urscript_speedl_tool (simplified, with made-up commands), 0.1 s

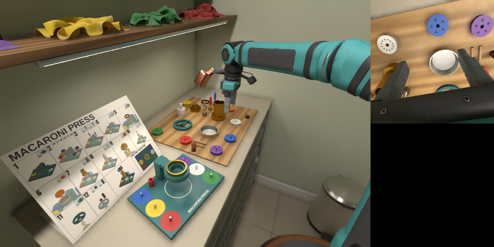R 186 382 759, 1 100 0, -48 0 -88, 76. Camera 559, -2 52 85, 100 4 0

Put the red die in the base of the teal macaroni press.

speedl(in_tool([-0.157, 0.128, 0.102, 0.04, -0.05, 0.08]), a=5)
rq_move(79)
